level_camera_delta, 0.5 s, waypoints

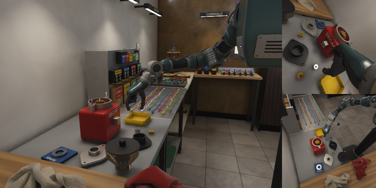R -32 313 963, -2 100 0, -96 -1 -28, 35, tips 15 13 124, 15 81 126, 6 43 70, -10 41 61, -22 40 55. Base. Camera 1167, 0 25 97, 100 1 0

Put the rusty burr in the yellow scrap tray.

R420415484499530499502t500499500i500501500m500501503r500500505l501498503 B500500500
